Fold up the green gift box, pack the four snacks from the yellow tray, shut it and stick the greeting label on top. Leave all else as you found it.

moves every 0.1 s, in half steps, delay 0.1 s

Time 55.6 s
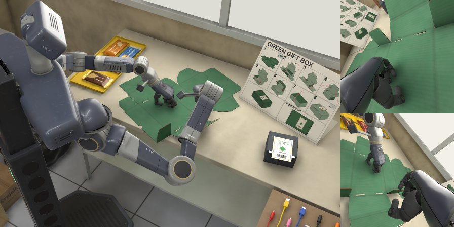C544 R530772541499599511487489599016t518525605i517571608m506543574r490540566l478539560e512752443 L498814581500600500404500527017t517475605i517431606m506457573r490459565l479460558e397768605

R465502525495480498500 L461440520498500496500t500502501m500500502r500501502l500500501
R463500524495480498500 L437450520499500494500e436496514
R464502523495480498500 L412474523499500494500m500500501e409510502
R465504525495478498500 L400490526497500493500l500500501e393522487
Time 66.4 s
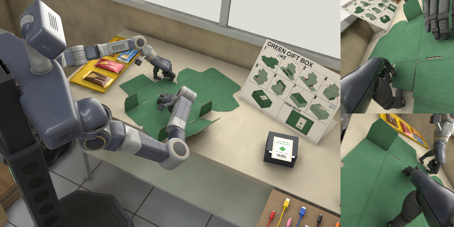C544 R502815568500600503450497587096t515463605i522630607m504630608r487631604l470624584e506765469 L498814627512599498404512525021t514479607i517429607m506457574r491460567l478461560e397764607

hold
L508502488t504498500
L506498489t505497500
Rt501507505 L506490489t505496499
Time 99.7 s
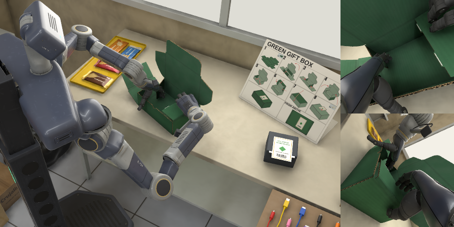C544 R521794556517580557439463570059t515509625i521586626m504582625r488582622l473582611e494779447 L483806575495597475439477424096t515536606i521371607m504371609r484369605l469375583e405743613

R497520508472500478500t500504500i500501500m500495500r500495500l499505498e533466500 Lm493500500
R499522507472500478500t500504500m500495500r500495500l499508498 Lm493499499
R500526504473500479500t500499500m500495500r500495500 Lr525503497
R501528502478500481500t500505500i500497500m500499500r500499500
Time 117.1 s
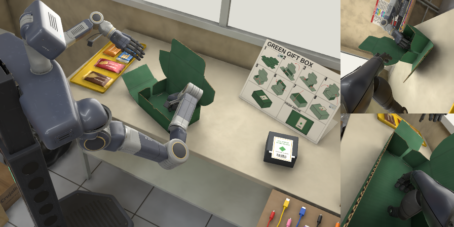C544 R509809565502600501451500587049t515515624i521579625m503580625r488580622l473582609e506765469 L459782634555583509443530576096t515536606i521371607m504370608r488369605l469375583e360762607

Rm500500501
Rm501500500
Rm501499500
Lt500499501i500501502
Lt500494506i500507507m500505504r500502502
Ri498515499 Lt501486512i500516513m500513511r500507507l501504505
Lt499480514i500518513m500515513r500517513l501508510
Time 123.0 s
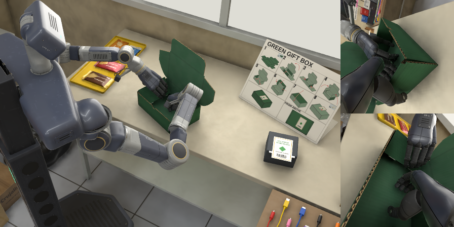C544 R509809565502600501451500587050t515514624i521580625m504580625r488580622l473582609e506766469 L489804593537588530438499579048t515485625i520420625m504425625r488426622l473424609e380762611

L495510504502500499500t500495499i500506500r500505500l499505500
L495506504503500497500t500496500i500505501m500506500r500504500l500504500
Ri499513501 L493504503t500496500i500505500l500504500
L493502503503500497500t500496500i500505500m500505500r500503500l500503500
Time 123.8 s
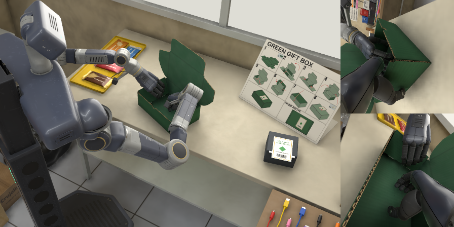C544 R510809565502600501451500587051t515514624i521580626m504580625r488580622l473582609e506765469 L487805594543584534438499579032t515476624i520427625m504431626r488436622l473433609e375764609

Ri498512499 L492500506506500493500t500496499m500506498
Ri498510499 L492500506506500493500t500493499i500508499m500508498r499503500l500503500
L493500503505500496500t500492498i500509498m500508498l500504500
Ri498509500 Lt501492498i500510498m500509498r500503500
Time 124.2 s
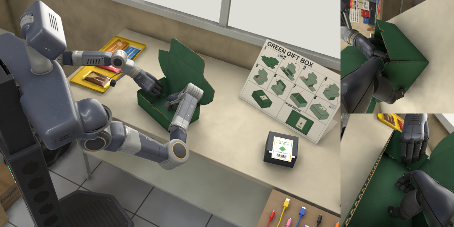C544 R509809565502600501451500587052t515514624i521583625m504580625r488580622l473582609e506766469 L486805594547580538438499579027t515473623i521429625m504433626r487438622l473436609e372766608

Rt501507500i499499500m500498500 L496498500t501491498i500510498m500509497r500502500l500502500
Rt501515499i500493500m500497500 L496496500t501489497i500510498m500509497r500502500
Rt501520497i500490499m500495499 L496496500t502488497i500510498m501509497l500501500
Rt501518498 L496496500t502486496i499510498m501509497r500502500l500502500
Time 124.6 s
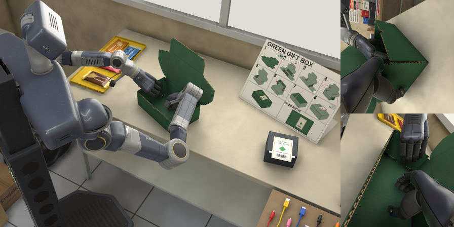C544 R509810565502600501451500587041t515522624i521581624m504577625r488580622l473582609e506765470 L486805594547580538438499579023t515472623i521431625m504435626r487440622l473438609e372766607

Rt501506499i499492500m500499500 Lt502486496i499511497m501510497
Rt499484502i499500502m500505501 Lt502485496i499512497r501504498
Ri499501502m500506502 Lt502484495i500512497m500511496r501505498l500501500
Rt499483502i499501502m500506502 Lt502482495i500512497m500511496
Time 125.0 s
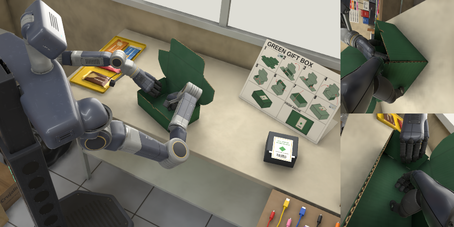C544 R509810566502600501451500587041t515522623i521579624m504578625r488580622l473582609e506765470 L485805594547580538438499579021t515471623i521433625m504437627r488441621l473440609e372766607

Rt500487501m500504501 Lt502481494i500512497m500511496r500502499l500502500
Rt500490501m500504501 Lt503479493i500513497m501511496r500502499
Rt500493500m500504501 Lt503477492i499514496m501512495l500502500
Rt500497500i499500502 L499492498
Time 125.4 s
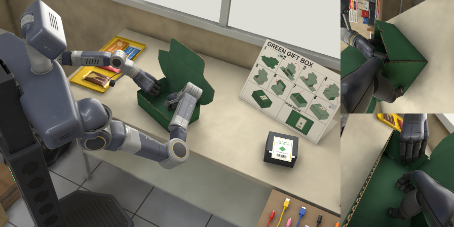C544 R509809566502600501451500587054t515510625i521580625m504579625r488580622l473582609e506765470 L485805595547580538438499579018t515470623i521435625m504438626r488442621l473442609e371766608

Rt500499500 L498486496501500497500t504475491i499515495m500513495r500502499l500502500
Rt500503500 L498484496502500495500
Rt500505500 Lt503473489i500515495m500513495
Rt500505500 Lt502471488i500516495m501514495l500502500
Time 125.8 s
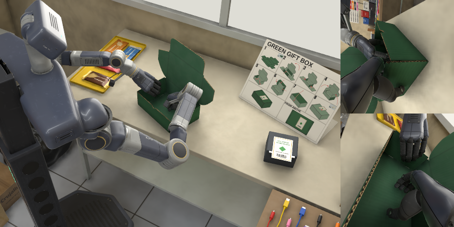C544 R509809566502600502451499587054t515511625i521579626m504582626r488580622l473582609e506766470 L485804595548579538438499579016t517469624i521437625m503440626r487443621l473444609e371766607

Ri499500500m499500500 L500488496t502470487
Rt500502500m500499500 Lt502469487i499517494m501515494
Lt502467486i499518494l500502500
Rm500499500 Lt502466485m501516493r500502500
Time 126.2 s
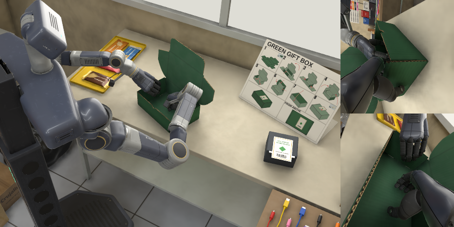C544 R509809566502600501451500587052t515513625i521579626m504581626r488580622l473582609e506766470 L485804595548579538438499579013t516468624i521439625m503441627r488443620l473446609e371766607

Rm500498500 Lt503465484i499519493
Rt500502500i499501500
Rm500498500 Lt503464482i499519492m501516492r501503499
Rm500497500
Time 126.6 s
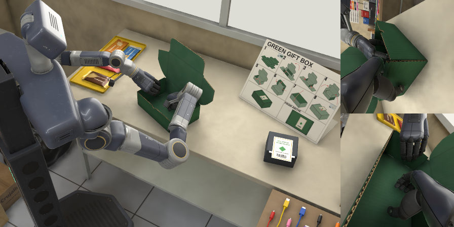C544 R509809566502600501451500587051t515513625i521579625m504581625r488580622l473582609e506765470 L485804595548579538438499579011t516467624i521440625m503442627r488444621l473447609e371766607

L502492495t503463481i498519492m502517492
Rt500503499 L502500495t503462480i497519491m503516491r500503499
Rm500496500 L502506495e500498500
L503512492t504462479r500503499
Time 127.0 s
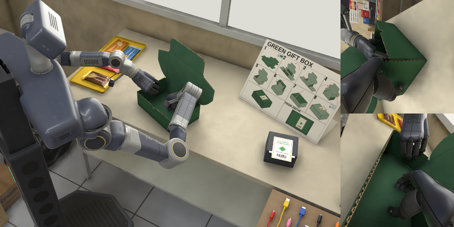C544 R509809566502600501451500587049t515515624i521578625m504581625r488580622l473582609e506765470 L485804595548578539438499579006t515465623i519444624m506444626r488445621l473447609e370766607

Rt500500501i499502501 L503514492t505462479r500504499l500502499
Rt500499500
Rt500498500 L505512491t506462478i501516493m499514493l501503499
Rt500498500 Lr501505498l502503499
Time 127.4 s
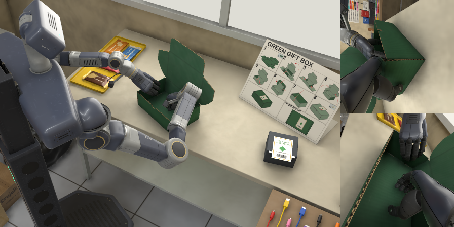C544 R509809566502600501451500587048t515515624i521578625m504578625r488580622l473582609e506765470 L484805595549578540438499578003t514464622i520446623m505446625r487446621l472447609e370766607

hold
Ri499503502
hold
L505514491t506468484i497510495m502511494r500503499
Rm500502500 L505520491500500500500t505474488i497507497m502509495l502502499
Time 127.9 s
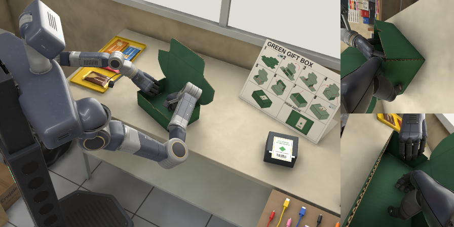C544 R509809565502600501451500587048t515514624i520579626m504577625r488580622l473582609e506765470 L484805595548578540438499578003t514464622i523446623m503446625r488446620l472447609e370766607

L505526491t505477491i497505498m501508496r500502499
Ri500503500 L505532491t504480493i499507498r500501500l501500500
L506536493t504481494i500505498m500507497
L506534493t505482494m501506498
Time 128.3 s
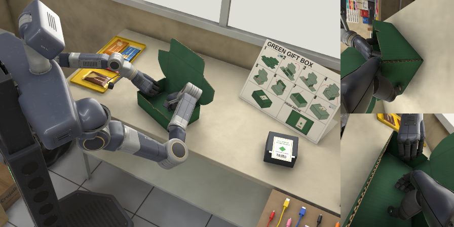C544 R509809565502600501451500587050t515514624i520580626m504579625r488580622l473582609e506765470 L484806595549577541438499578004t512466623i521447623m504448624r487447620l473447609e369767606

L506538495t505482494i500503498m501505498
L505542496t506483494i500502499
Ri501501501 L505544497t506483495m500504498
Ri501500501 L505544497i500501500
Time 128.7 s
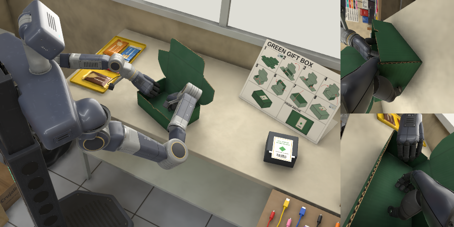C544 R509809565502600502451500587050t515514624i520581625m504579625r488580622l473582609e506765470 L484808594548579540437499578005t510468623i521448622m504448624r487447620l473447609e370768606

L504542498
L504544498t507483495
hold
Ri501499501 L504542500
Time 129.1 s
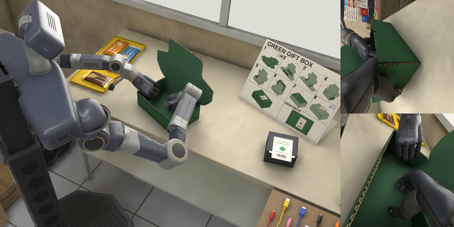C544 R509809565503600502451500587050t515514624i521581625m504579625r488580622l473582609e506765470 L484809594546580539437499577005t509469623i521448623m504449624r487447620l473447609e371768606

hold
L504542500504504494500m501503499
Ri500498501
hold
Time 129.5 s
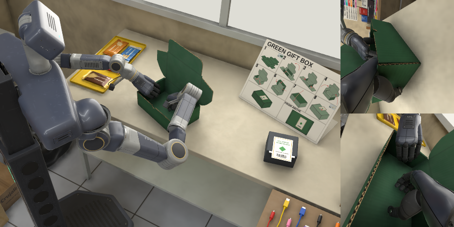C544 R509809565503600502452500587050t515514624i521581625m504579625r488580622l473582609e506766470 L484809594546580539436499577005t510469623i521448623m504449624r487447620l473447609e371768606

R503510497t500505500i500495500m500495500r500495500l500496500 L504538500t507484496i500499500m500502499
R503474497i500495500 L503532503t507486497
R502436499494498496500t500505500i500495499l500496500e522462505 L500526504
R500408500t500501500m501500500e527450505 L497518503504502494500t506487497i500499501
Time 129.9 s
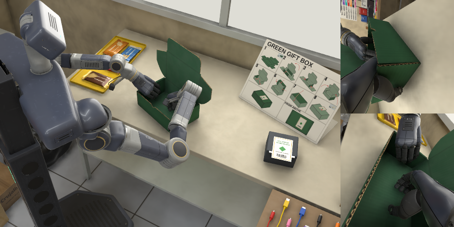C544 R509803565504600499451503587041t515518624i521576625m504575625r488575622l473578609e508762470 L484809595546580539437498578006t511468624i521447623m504448625r487447620l473447609e370768606

R497404499499502498500t500505500i500497500m500499500e521454503 L499516503t505488497m500502499r500499501
R497406499502508499500t500501500i500499500e518458501 L499516503
R497416499504518500500t500505499i500497500m500498500 Lt504489497
R498434501506528499500t500498500i500499500m500500501 L500516500r500501500
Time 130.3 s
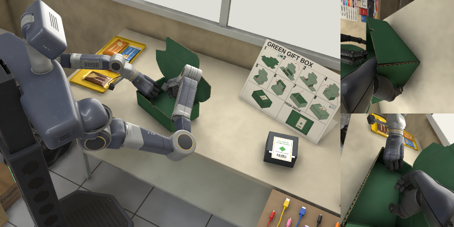C544 R509783564505600500457502590037t515522624i521574625m504574625r488575622l473577609e512753470 L484809595546579539437499578006t512467624i521446624m504447625r487446621l473447609e370768606

R499448503508534498500m500501500
R498450505510538498500i500501500m500501500
R497450503510538498500
R497452503510536498500
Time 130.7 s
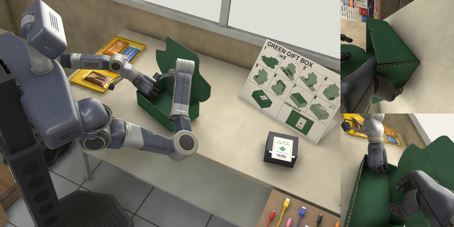C544 R509771565507600505483496598039t515520624i521574625m504574625r488575622l473577609e513751467 L484809595546579539437499578006t512467624i521446624m504447625r487447621l473447609e370768606

R499452503510536498500e508476494
R499450503511538499500
R497452503509538500500
R497452503508536498500
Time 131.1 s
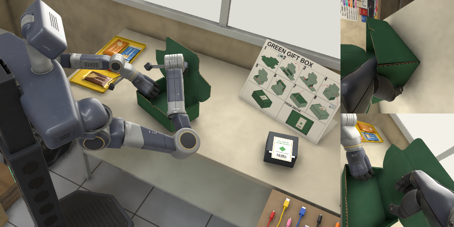C544 R509760566510599510511489599039t515519624i521574625m504574625r488575622l473577609e515746466 L484809595546579539437499578006t512467624i521446624m504447625r487447621l473447609e370768606

R497450503510536498500
R495450504510538498500
R495452504510538498500
R497452503510536498500
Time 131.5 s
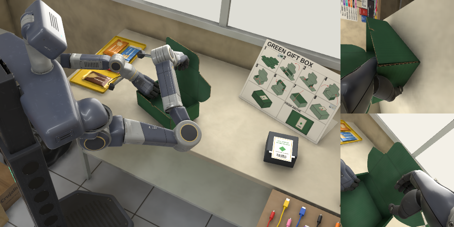C544 R508749567515598514538481591039t515519624i521574625m504574625r488575622l473577609e516740471 L484809595546579539437499578006t512467624i521446624m504447625r487447621l473447609e370768606

R497450503508536498500e502458532
R498450505508538498500e501456535
R498450505510538498500e496456539
R501450506510536498500e493456538
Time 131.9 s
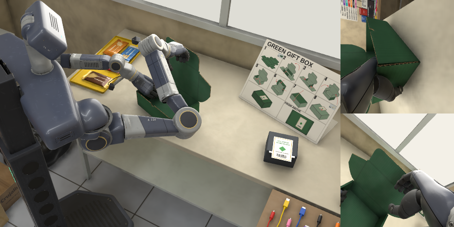C544 R508738568520597517561474575039t515519624i521574625m504574625r488575622l473577609e516730478 L484809595546579539437499578006t512467624i521446624m504447625r487447621l473447609e370768606

R515454517508532498500
R538460535504522498500
R557472547502512499500
R563486550
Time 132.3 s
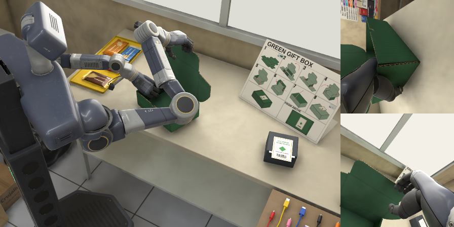C544 R515729575524596516573471562039t515519624i521574625m504574625r488575622l473577609e513723486 L484809595546579539437499578006t512467624i521446624m504447625r487447621l473447609e370768606

R551510540
R524540520e502518499
R506560504502500499500e505530487
R499564498
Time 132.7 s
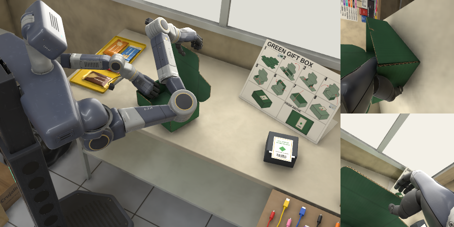C544 R522736581524596517573471561039t515519624i521574625m504574625r488575622l473577609e513726487 L484809595547579539437499578006t512467624i521446624m504447625r487447621l473447609e370767606

R499552498
R500524500
hold
hold
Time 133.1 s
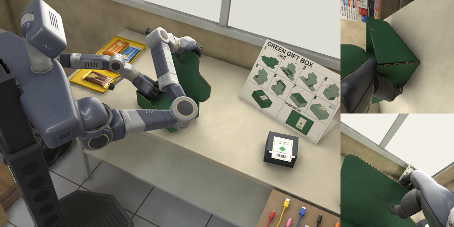C544 R522743581524596517573471561039t515519624i521574625m504574625r488575622l473577609e513731486 L484809595546579539437499578006t512467624i521446624m504447625r487447621l473447609e370767606

R499500498
Rt500505500i500496500m500495500r500495500l500496500 L500516500507500497500t505482494i500504498m500505498r500502499
L502516499512500503500t506471487i499510495m500508496r501503499
R499500498503500497500i500496500m500495500r500495500l500496500 L502516499513502505500t507468486i499511495m501509496r501504498
R498502496508500490500t500504500i500496500m500495500r500495500l500496500 Lt507467485i499512495m501511495
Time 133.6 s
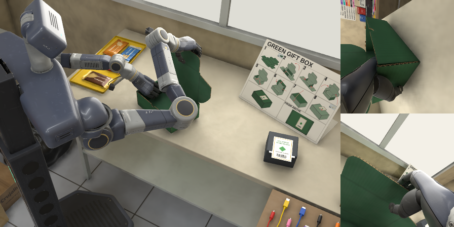C544 R522742581524595517573470561031t515524624i521571625m504570625r488571622l473574609e513731486 L484809595544579542437493577004t512466623i521447623m504447625r488448621l473447609e372766606

R495504494514502483500i500496500m500495500r500495500l500496500 L500516500
R489504490516502477500t500504500i500496500m500495500r500495500l500495500
R486504489520500476500t500504500i500496500m500495500r500495500l500495500e506516475
R485506487521500475500t500504500i500496500m500495500r500495500l500495500
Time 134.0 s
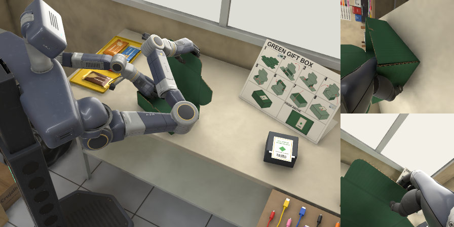C544 R521743579537589527568454557022t515527624i521566625m504564625r488565622l472568610e514735481 L484809595543579543437492577004t512466624i520447623m504448625r488448621l473447609e372767607

R485506487521500473500t500504500i500496500m500495500r500495500l500494500
R483508488521500473500t500504500i500496500m500495500r500495500l500499500
R483512488522500472500t500504500i500496500m500495500r500495500
R483514488524500471500t500499500i500495500m500495500r500495500
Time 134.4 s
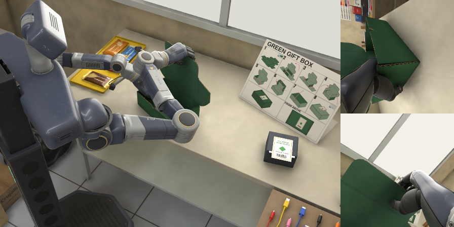C544 R518744577554574541557433547012t515532624i521561625m504558626r488558622l472565610e514741476 L484809595543579543437492577004t512466624i520447623m504448625r488448621l473447609e372767607

R486514489521500473500i500495500m500494500r500495500e497526484
R488514492517500479500t500502500i500499500m500499500e498518490
R493514494514500483500t502516495i500494497m500498498l501498499e497516493
R494516496512500483500t503529489i500487494m500496496r500496498
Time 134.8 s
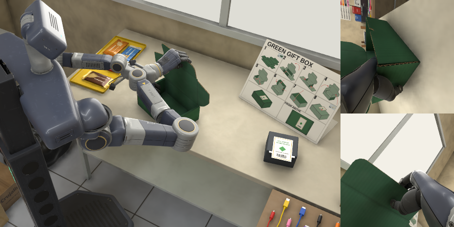C544 R515745575566556551543417535010t515531624i521560626m504553625r488554622l472566610e514746474 L484809595543579544437492577004t512466624i520447623m504448625r488448621l473447609e372767607

R497516497512500483500t505535484i499482493m500493496r501494497
R497516497514502483500t504532485i499486495l500498500
R497512497514502483500t504529486i499491497m501492496r501493497l500498500
R497512497514500483500i500491496l500498500
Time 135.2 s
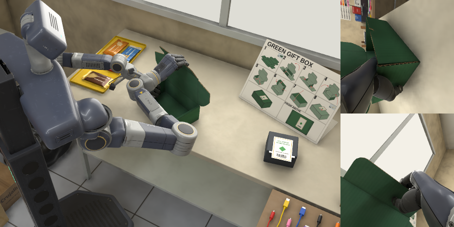C544 R514747574572542556532409527000t515538623i520553623m503552624r488554622l472565609e513750473 L484809595543579544437492577004t512466624i520447623m504448625r488448621l473447609e372767607

R497512497516500482500t505529486i500489496m501490495l500498500
R497514497516502482500l500498500e496510506
R497516499514502483500
R500516500514502483500
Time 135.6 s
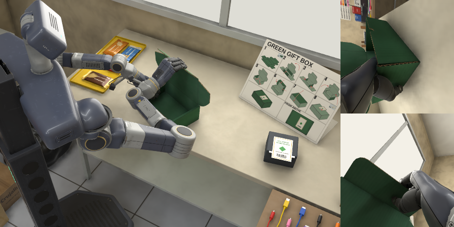C544 R513748573576526559520403517000t515539623i522553623m503552624r487553622l472563609e512752473 L484809595543579544437492577004t512466624i520447623m504448625r488448621l473447609e372767607

R499518498516500482500r502492496l500498500
R497524499517500479500
R497526499514502483500t504529486i498488495m502488494l500498500
R497528499
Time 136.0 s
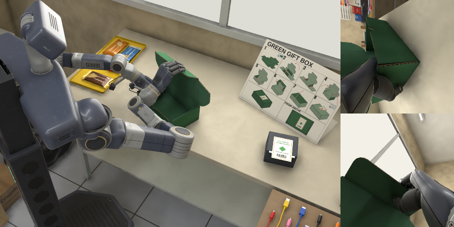C544 R512750572578508562505400506000t515540623i522553624m503553624r488554622l472561609e510755474 L484809595543579544437492577004t512466624i520447623m504448625r488448621l473447609e372767607

R500528500
R502528504t504526487m498486493l501498500
R504528505499500503500
R505530506t504527487r500494497e494506507
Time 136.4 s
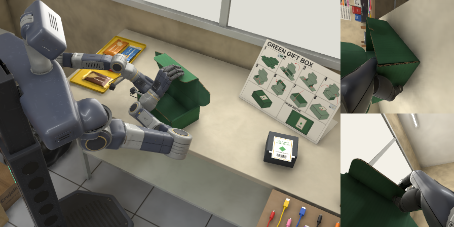C544 R512754572579504561503400504000t515540623i520553624m508553625r488553621l473560609e509758475 L484809595543579544437492577004t512466624i520447623m504448625r488448621l473447609e372767607

R507530506e495506509
R508532507
R509532509
Rt504530484i500486493m497488495r500498499l500499500
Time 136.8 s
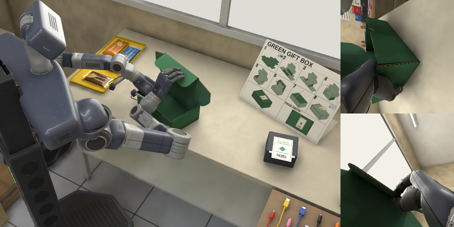C544 R512757572579502562502400502000t516540623i520554624m508555625r488553621l473559609e509759476 L484809595543579544437492577004t512466624i520447623m504448625r488448621l473447609e373767607

hold
hold
hold
R503510503t502515494i499491497m500493497r501498499
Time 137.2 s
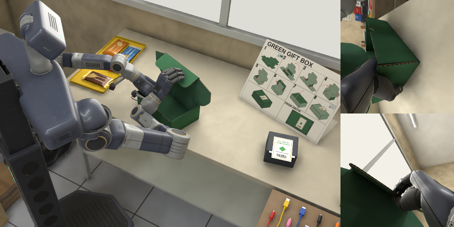C544 R512758572579502562501400502000t515542623i522556625m505557626r487555621l473558609e508759476 L484809595543579544437492577004t512466624i520447623m504448625r488448621l473447609e373767607

R501500502t500499500i499500500m501500500r500499500
R500490500t500498500i500501500m501502500r500501500l500502500
R497484499t500498500i500503500m500503500r500503500l500504500
R497480497t500497500i501503500m500504500r500504500l500505500
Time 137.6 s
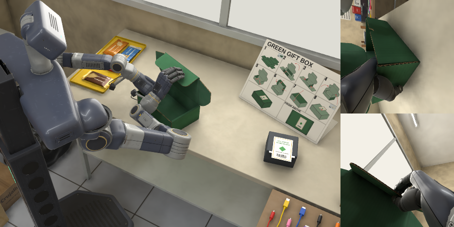C544 R512756572579505562503400504002t515540623i521558625m506558627r487557622l473559609e509758475 L484809595543579544437492577004t512466624i520447623m504448625r488448621l473447609e372767607

R496476495t500491501i500508500m500508500r500506499l500508500
R482472484495500504500t500482501i500518500m499515499r500518500l499514500e507486492
R467466471493500510500t500480501i499520500m499515499r500517499l499516500e508486488
R460464466493502510500i499511500m499511499r501514500e505492487
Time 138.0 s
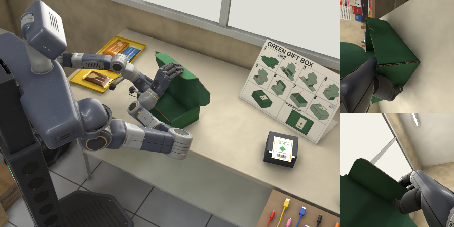C544 R509751570578508562506400506028t515528624i522571625m505570626r487570622l473572609e511755473 L484809595543579543437492577004t512466624i520447623m504448625r488448621l473447609e372767607

R462464465492502510500t500492500l500506500e504494489
R469472466486498517500i500499500m499502500r500501500
R478478466481496522500
R487484466479496525500
